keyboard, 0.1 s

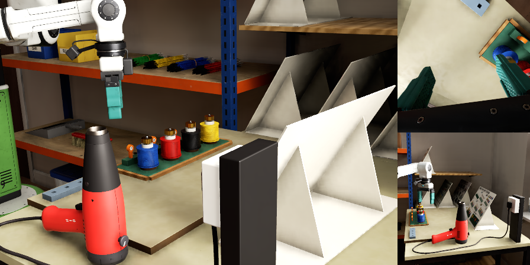R -201 266 1132, 1 100 0, -12 0 99, 94. Base. Camera 484, -1 28 96, 100 3 0

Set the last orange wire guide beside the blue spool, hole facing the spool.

esc
